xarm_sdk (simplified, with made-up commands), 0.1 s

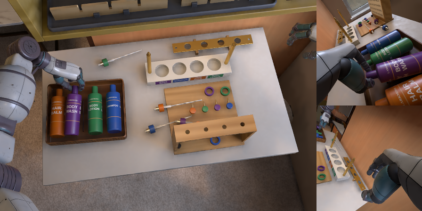R 738 -472 269, 23 21 -95, 70 64 31, 50, tips 21 23 153, 30 93 155, 6 93 154. L 782 351 67, -14 1 -99, 4 100 0, 5, tips 21 -41 152, 26 -78 155, 9 -55 79. Base. Camera 263 77 1195, 33 -4 -94, -13 -99 0
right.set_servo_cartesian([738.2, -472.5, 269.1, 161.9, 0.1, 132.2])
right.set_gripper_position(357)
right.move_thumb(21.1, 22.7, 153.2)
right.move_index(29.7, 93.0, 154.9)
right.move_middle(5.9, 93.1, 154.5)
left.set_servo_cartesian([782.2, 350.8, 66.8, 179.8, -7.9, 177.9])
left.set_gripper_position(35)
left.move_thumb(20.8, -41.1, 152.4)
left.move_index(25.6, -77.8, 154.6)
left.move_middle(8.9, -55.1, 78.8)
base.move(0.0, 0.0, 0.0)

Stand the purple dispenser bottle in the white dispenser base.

right.set_servo_cartesian([737.6, -472.1, 269.4, 161.9, 0.1, 132.1])
right.set_gripper_position(358)
right.move_thumb(21.2, 22.5, 153.2)
right.move_middle(5.9, 92.3, 153.9)
left.set_servo_cartesian([775.5, 351.8, 98.7, 180.2, 2.1, 177.9])
left.set_gripper_position(0)
left.move_thumb(27.4, -74.2, 139.3)
left.move_index(29.6, -43.2, 139.6)
left.move_middle(8.9, -55.2, 78.5)
